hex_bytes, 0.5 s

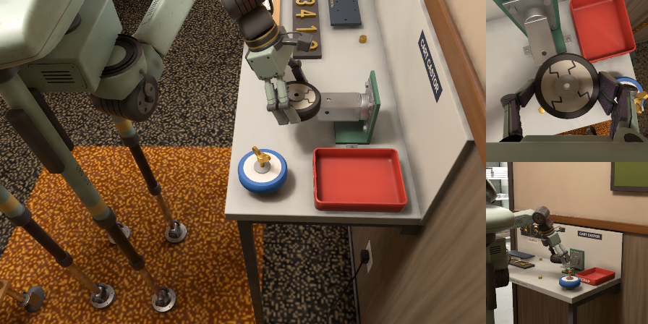R 63 577 591, 40 91 -14, -33 0 -94, 99. Camera 1549, -6 79 61, 100 8 0

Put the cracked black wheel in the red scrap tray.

A8798F8D96087F6C4B55F
